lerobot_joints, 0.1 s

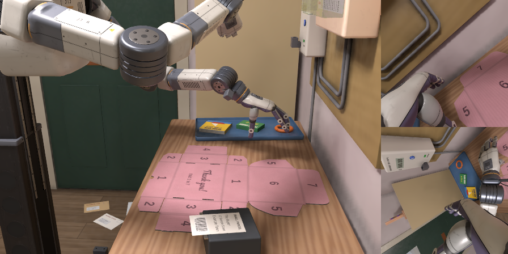R joints 72 17 -66 86 -70 42 -68, 545 179 1262, -28 92 27, 40 37 -84, 96, tips 15 -12 123, 21 106 124, 4 106 125, -13 107 122, -28 104 102. L joints 34 18 -39 78 7 -51 34, 688 130 884, 24 -2 -97, -97 9 -24, 96, tips 15 12 123, 21 -106 124, 4 -106 125, -13 -107 122, -28 -104 102. Torso joints 796. Base. Camera 564 -1086 1331, -10 94 -34, 99 10 -2
{"right_j1.pos": 72.4, "right_j2.pos": 16.9, "right_j3.pos": -65.9, "right_j4.pos": 86.2, "right_j5.pos": -70.2, "right_j6.pos": 42.2, "right_j7.pos": -67.9, "right_grip.pos": 100, "right_thumb_x.pos": 15.0, "right_thumb_y.pos": -12.1, "right_thumb_z.pos": 123.1, "right_index_x.pos": 21.1, "right_index_y.pos": 105.7, "right_index_z.pos": 124.2, "right_middle_x.pos": 4.0, "right_middle_y.pos": 106.3, "right_middle_z.pos": 125.3, "right_ring_x.pos": -12.5, "right_ring_y.pos": 106.7, "right_ring_z.pos": 121.6, "right_little_x.pos": -28.1, "right_little_y.pos": 104.4, "right_little_z.pos": 102.2, "left_j1.pos": 33.7, "left_j2.pos": 17.8, "left_j3.pos": -39.0, "left_j4.pos": 78.2, "left_j5.pos": 7.1, "left_j6.pos": -51.2, "left_j7.pos": 34.3, "left_grip.pos": 100, "left_thumb_x.pos": 15.0, "left_thumb_y.pos": 12.0, "left_thumb_z.pos": 123.1, "left_index_x.pos": 21.1, "left_index_y.pos": -105.7, "left_index_z.pos": 124.2, "left_middle_x.pos": 4.0, "left_middle_y.pos": -106.2, "left_middle_z.pos": 125.3, "left_ring_x.pos": -12.6, "left_ring_y.pos": -106.9, "left_ring_z.pos": 121.5, "left_little_x.pos": -28.1, "left_little_y.pos": -104.4, "left_little_z.pos": 102.2, "t1.pos": 795.7, "forward.pos": 0.0, "left.pos": 0.0, "turn_left.pos": 0.0}

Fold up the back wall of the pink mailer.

{"right_j1.pos": 62.7, "right_j2.pos": 15.5, "right_j3.pos": -58.3, "right_j4.pos": 85.0, "right_j5.pos": -54.9, "right_j6.pos": 29.0, "right_j7.pos": -53.2, "right_grip.pos": 100, "right_thumb_x.pos": 14.9, "right_thumb_y.pos": -12.0, "right_thumb_z.pos": 123.1, "right_index_x.pos": 21.1, "right_index_y.pos": 105.6, "right_index_z.pos": 124.2, "right_middle_x.pos": 3.9, "right_middle_y.pos": 106.3, "right_middle_z.pos": 125.3, "right_ring_x.pos": -12.6, "right_ring_y.pos": 106.7, "right_ring_z.pos": 121.6, "right_little_x.pos": -28.1, "right_little_y.pos": 104.3, "right_little_z.pos": 102.2, "left_j1.pos": 33.6, "left_j2.pos": 17.8, "left_j3.pos": -39.0, "left_j4.pos": 78.1, "left_j5.pos": 7.1, "left_j6.pos": -51.1, "left_j7.pos": 34.3, "left_grip.pos": 100, "left_thumb_x.pos": 15.0, "left_thumb_y.pos": 12.0, "left_thumb_z.pos": 123.1, "left_index_x.pos": 21.1, "left_index_y.pos": -105.7, "left_index_z.pos": 124.2, "left_middle_x.pos": 4.0, "left_middle_y.pos": -106.2, "left_middle_z.pos": 125.3, "left_ring_x.pos": -12.6, "left_ring_y.pos": -106.9, "left_ring_z.pos": 121.5, "left_little_x.pos": -28.2, "left_little_y.pos": -104.4, "left_little_z.pos": 102.2, "t1.pos": 795.9, "forward.pos": 0.0, "left.pos": -0.2, "turn_left.pos": 0.0}
